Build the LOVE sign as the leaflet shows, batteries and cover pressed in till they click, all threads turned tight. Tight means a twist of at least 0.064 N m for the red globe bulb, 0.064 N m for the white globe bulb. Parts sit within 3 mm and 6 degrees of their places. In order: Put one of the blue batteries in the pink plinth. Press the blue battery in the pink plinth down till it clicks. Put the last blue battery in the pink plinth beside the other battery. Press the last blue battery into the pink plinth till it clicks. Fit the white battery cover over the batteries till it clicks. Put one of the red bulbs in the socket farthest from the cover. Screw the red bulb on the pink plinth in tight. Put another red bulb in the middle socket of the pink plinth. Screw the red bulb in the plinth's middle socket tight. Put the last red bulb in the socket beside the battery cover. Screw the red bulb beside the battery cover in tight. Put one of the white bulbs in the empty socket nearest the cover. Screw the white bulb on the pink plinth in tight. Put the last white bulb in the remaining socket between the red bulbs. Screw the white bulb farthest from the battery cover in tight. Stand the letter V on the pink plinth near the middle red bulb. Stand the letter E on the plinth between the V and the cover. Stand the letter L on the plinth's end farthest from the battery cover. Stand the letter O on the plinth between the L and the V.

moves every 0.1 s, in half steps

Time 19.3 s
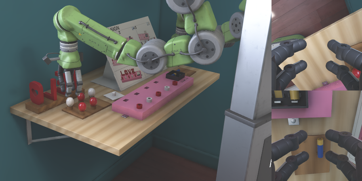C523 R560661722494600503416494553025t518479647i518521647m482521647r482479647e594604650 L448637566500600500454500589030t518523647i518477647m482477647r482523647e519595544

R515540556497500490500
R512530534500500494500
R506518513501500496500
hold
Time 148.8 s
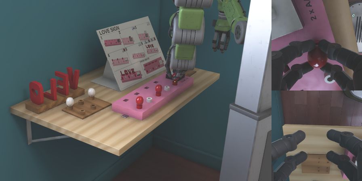C523 R610637709500600500451500413030t518477646i518523647m482523646r482477647e619597636 L553661673500600500557500418003t519509645i518490645m482489645r482512646e549613597

L497504497500610500500
L497504497500614500500
L497504497500614500500
L497504497500614500500
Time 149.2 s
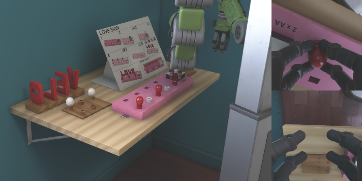C523 R610637709500600500451500413030t518477646i518523647m482523646r482477647e619597636 L554661673500600500471501404003t519509645i518490645m482489645r482512646e549613597

L497504497500614500500
L497504497499614502500
L497504497499614502500
L496504499500614500500
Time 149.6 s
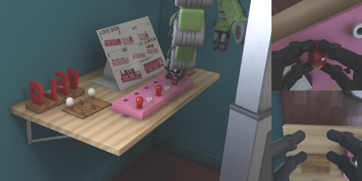C523 R610637709500600500451500413030t518477646i518523647m482523646r482477647e619597636 L554661673500600500409500458003t519509645i518490645m482489645r482512646e549612597

L496504499500614500500
L496504499499616502500
L496504499499614502500
L496504499500614500500
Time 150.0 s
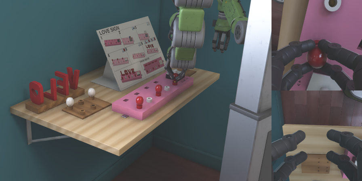C523 R610637709500600500451500413030t518477646i518523647m482523646r482477647e619597636 L554661672500600500408500540003t519509645i518490645m482489645r482512646e549611597

L496504499500614500500
L498504499500614500500
L498504499500614500500
L498502499502614501500
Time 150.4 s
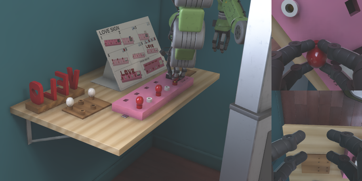C523 R610637709500600500451500413030t518477646i518523647m482523646r482477647e619597636 L553661672501600500468500595003t519508645i518490645m482488645r482511646e549610597

L499502497502616501500
L499504497500614500500
L499504497500614500500
L499502497502614501500
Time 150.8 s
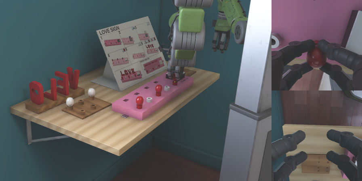C523 R610637709500600500451500413030t518477646i518523647m482523646r482477647e619597636 L553661673500600500550500587002t519508645i518490645m482488646r482511646e549609596

L499502497502614501500
L499502497500614500500e502498501
L499502497500614500500
L499502497500616500500
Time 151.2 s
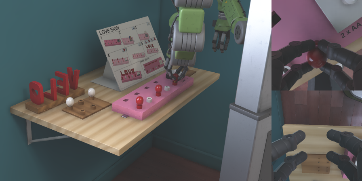C523 R610637709500600500451500413030t518477646i518523647m482523646r482477647e619597636 L553661673500600500598500520002t519508645i518490645m482488645r482512646e549609596

L499502497500614500500
L499502497500608500500
L499502497500578500500
L499502497500546500500
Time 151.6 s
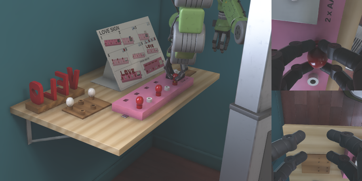C523 R610637709500600500451500413030t518477646i518523647m482523646r482477647e619597636 L553661673500600500586500449002t519509645i518490645m482489645r482512646e549607596

L499502497500532500500
L499502497500528500500
L499502497500526500500
L499502497500526500500
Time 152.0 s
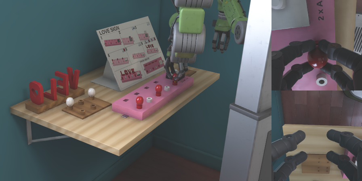C523 R610637709500600500451500413030t518477646i518523647m482523646r482477647e619597636 L553661673500600500574500432002t519509645i518491645m482489645r482512646e549604596

L499502497500528500500
L499502497500528500500
L499502496502522501500
hold
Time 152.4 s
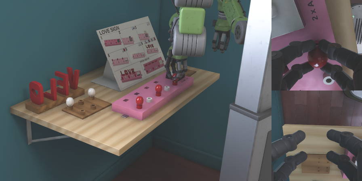C523 R610637709500600500451500413030t518477646i518523647m482523646r482477647e619597636 L553661673500600500560500420002t519509645i518491645m482489645r482512646e549586597

hold
hold
Lt499498499i500504498m500506498r500492497
Lt499503500i500499500m500500499r500498499
Lt499509501i500492501m500493501r500505500
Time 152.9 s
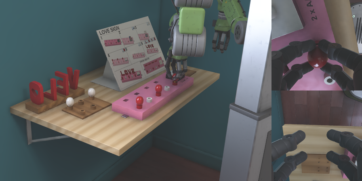C523 R610637709500600500451500413030t518477646i518523647m482523646r482477647e619597636 L553661673500600501559501419003t519509645i518490645m482489645r482512646e549585596

Lt499511501i500489501m500491501r500508500
Lt499510502i500489502m500491502r500509501
Li500494501r500506501
Lt500501500m500498500r500502500
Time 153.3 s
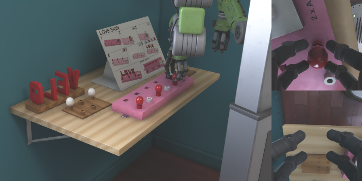C523 R610637710500600500451500413030t518477646i518523647m482523646r482477647e619597636 L553662673500600500559500419026t518521647i518479647m482480647r482521646e549586596

Le501474511
L499498497500480500500i500501500
L499498497500434500500
L499498496500400500500
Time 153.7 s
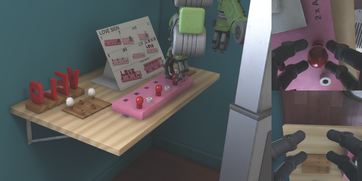C523 R610637709500600500451500413030t518477646i518523647m482523646r482477647e619597636 L553662673500600500568500427025t518520646i518479647m482480646r482521646e549586596

L501498496500388500500
L501498498500386500500
L501498498500386500500
L499498497500386500500
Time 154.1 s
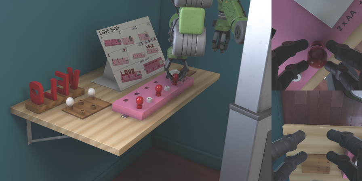C523 R610637709500600500451500413030t518477646i518523647m482523646r482477647e619597636 L553662673500600500599500512025t518520646i518480647m482480646r482521646e549589596

L499498497502386501500
L499498497502386501500
L501500496500388500500
L501498498500386500500
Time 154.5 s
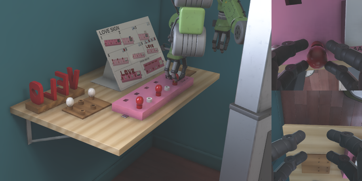C523 R610637709500600500451500413030t518477646i518523647m482523646r482477647e619597636 L553662673500600500556500583025t518520646i518480647m482480646r482521646e549593596

L501498498500386500500
L499498497500386500500
L499498496500386500500
L499498497500388500500
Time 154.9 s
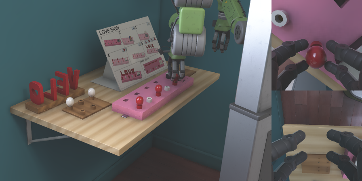C523 R610637710500600500451500413030t518477646i518523647m482523646r482477647e619597636 L553661673500600500485500599025t518520646i518480647m482480646r482521646e549597595

L501498498500386500500
L501498498500386500500
L501498498500388500500
L499498497500386500500
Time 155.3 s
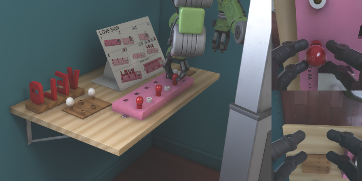C523 R610637709500600500451500413030t518477646i518523647m482523646r482477647e619597636 L553661673500600500416500554025t518520646i518480647m482480646r482521646e549600595

L499498496500386500500
L499498496500386500500
L501498498500388500500
L501500498500386500500
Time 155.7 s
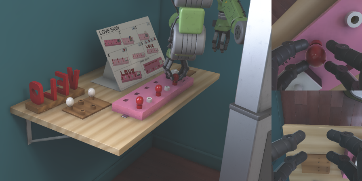C523 R610637709500600500451500413030t518477646i518523647m482523646r482477647e619597636 L553661673500600500407500462025t518520646i518480647m482480646r482521646e549603595

L501500498500386500500
L499498497500386500500
L499498497500386500500
L499498497500386500500
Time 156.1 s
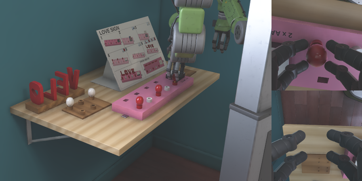C523 R610637710500600500451500413030t518477646i518523647m482523646r482477647e619597636 L553661673500600500458500409025t518520646i518480647m482480646r482521646e549605596

L501496498500386500500
L499498496500406500500
L501498496500446500500
L501498498502474501500
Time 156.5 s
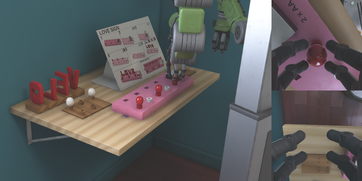C523 R610637710500600500451500413030t518477646i518523647m482523646r482477647e619597636 L553661672500600499532499405025t518520646i518480647m482480646r482521646e549607596

L501498498502486501500
L499500496500488500500
L499500497500486500500
L499498497500486500500
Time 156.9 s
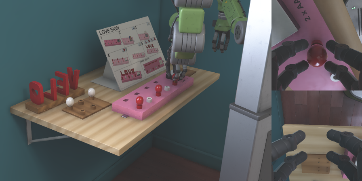C523 R610637709500600500451500413030t518477646i518523647m482523646r482477647e619597636 L553661673500600500543500410025t518520646i518480647m482480646r482521646e549607596

L499498497500488500500
L499498497500488500500
L501498498500486500500
L501498498500486500500
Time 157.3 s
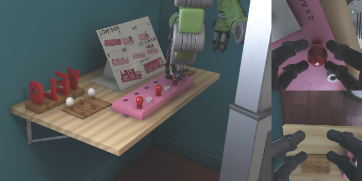C523 R610637710500600500451500413030t518477646i518523647m482523646r482477647e619597636 L553661673500600500552500414025t518520646i518480647m482480646r482521646e549607596

L501498498500486500500
L499500497500486500500
L499500497502488501500
L501500498502488501500
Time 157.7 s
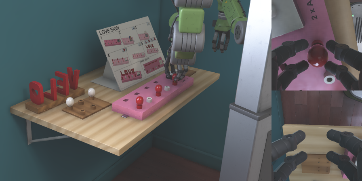C523 R610637710500600500451500413030t518477646i518523647m482523646r482477647e619597636 L553661673500600500560500420025t518520646i518480647m482480646r482521646e549608596

L501502498500486500500
L501498498500486500500
L499494496500492500500
hold
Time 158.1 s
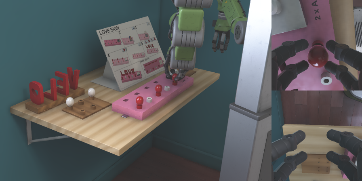C523 R610637710500600500451500413030t518477646i518523647m482523646r482477647e619597636 L553661673500600500567500426025t518520646i518480647m482480646r482521646e549612597

hold
hold
hold
Lt500499500i500502500m500501500r500499500
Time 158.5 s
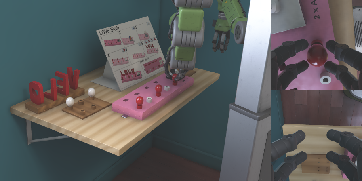C523 R610637709500600500451500413030t518477646i518523647m482523646r482477647e619597636 L553661672500600500567500425024t518520646i518480647m482480646r482521646e549612597

Lt500496500i500505500m500504500r500496500
Li500505500
Lt500496500i500505500m500504500r500496500
Lt500496500i500505500m500505500r500496500
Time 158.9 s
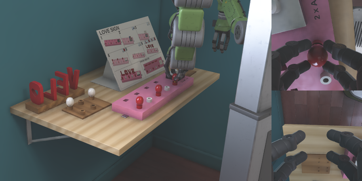C523 R610637710500600500451500413030t518477646i518523647m482523646r482477647e619597636 L553661673500600500567500425015t518516646i518485647m482484646r482517646e549612597

Lt500496500i500505500r500496500
Lt500501500i500505500m500505500r500496500
Li500501499m500505500r500496500
Li500500499m500505500r500496500
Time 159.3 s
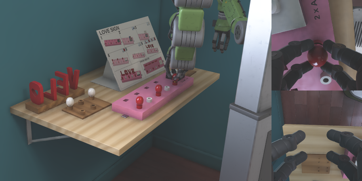C523 R610637710500600500451500413030t518477646i518523647m482523646r482477647e619597636 L553661673500600500567500425013t518516647i518488647m482488647r482513647e549612597

Lm500505500r500501500
Lm500506500
Lm500506499
Lt500497500i500504499m500505498r500495499
Lt500494498i500509497m500509495r500489497
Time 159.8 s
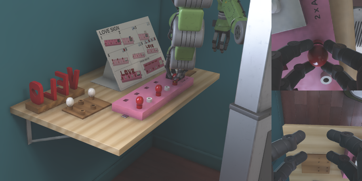C523 R610637710500600500451500413030t518477646i518523647m482523646r482477647e619597636 L553661673500600500567500425013t518517647i518487646m482491648r482514646e549612597

L501498496500504500500t500493497i500510496m500510494r500488496
L501498496500540500500t500495498i500508497m500508496r500493497
L501498498500584500500t500497499i500506498m500505498r500496499
L501498498500608500500t500496499i500507497m500506498r500496498
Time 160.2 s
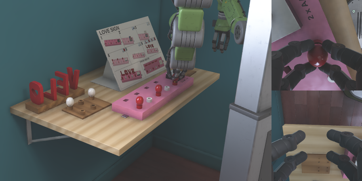C523 R610637710500600500451500413030t518477646i518523647m482523646r482477647e619597636 L553661673500600500541500409010t519515646i518489646m482493646r482510646e549612597

L501498496500612500500t500495498i500508496m500507497r500494497
L501498496500614500500i500509496r500493497
L501498496500614500500i500510496m500508496
L499498496500614500500
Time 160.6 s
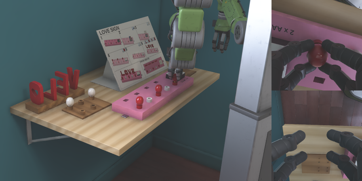C523 R610637710500600500451500413030t518477646i518523647m482523646r482477647e619597636 L553661673500600500468500405010t519514646i518488646m482493646r482510646e549612596

L499498496498612499500
L499498496498612499500
L499498496500614500500
L498498495500614500500i500509497m500508496r500492497
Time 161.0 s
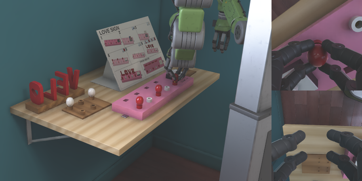C523 R610637710500600500451500413030t518477646i518523647m482523646r482477647e619597636 L554661673500600500404500471009t519514646i518489646m482493646r482510646e549610596

L498498495500614500500
L498498495500614500500
L497498497500614500500
L497498497500614500500
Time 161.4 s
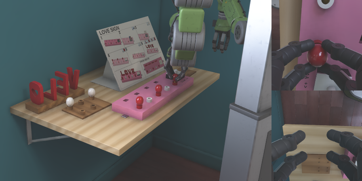C523 R610637710500600500451500413030t518477646i518523647m482523646r482477647e619597636 L554661673500600499415501553009t519514646i518489646m482493646r482510646e549609596

L495498496502614501500
L496498499502612501500
L496498499500614500500
L496498499500614500500
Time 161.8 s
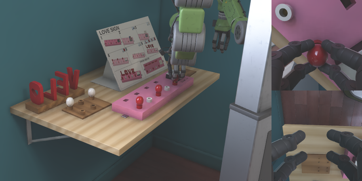C523 R610637709500600500451500413030t518477646i518523647m482523646r482477647e619597636 L554662672500600499484501599009t519514646i518489646m482493646r482510646e549608596

L496498499502612501500
L496498499502614501500
L496498499500614500500
L497498501500614500500
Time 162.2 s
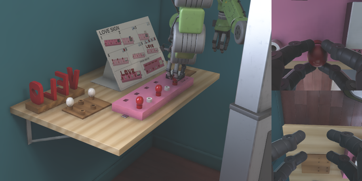C523 R610637709500600500451500413030t518477646i518523647m482523646r482477647e619597636 L554662672500600499564500577009t519514645i518489646m482493646r482510646e549606596

L497498501500614500500
L498498499500614500500
L500498500500614500500
L500498500501614498500
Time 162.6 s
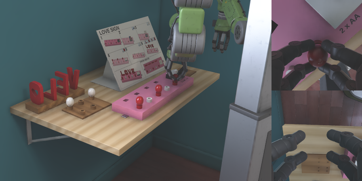C523 R610637709500600500451500413030t518477646i518523647m482523646r482477647e619597636 L553662672499600499600501502008t519514645i518489646m482493646r482510646e549604596

L500498500501610498500
L501498498500584500500
L501498498500552500500
L501498498500532500500
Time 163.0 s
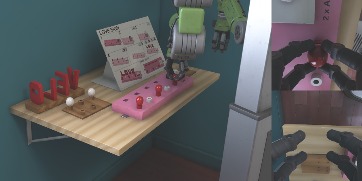C523 R610637710500600500451500413030t518477646i518523647m482523646r482477647e619597636 L553662672500600499583500443008t519514645i518489646m482493646r482510646e549602596

L501498498500526500500
L501498498500526500500
L501498498500526500500
L501498498500526500500
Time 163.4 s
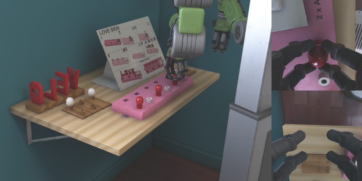C523 R610637710500600500451500413030t518477646i518523647m482523646r482477647e619597636 L553662673499600499569500428008t519514645i518489646m482493646r482510646e549599596

L503498499500526500500
L501498496501522498500t499498499i500505498m500505498r500496498
Li500506498m500506498r500495498
Re499502502 L501498496500502500500t499497499i500507497m500507497r500494497e501470504
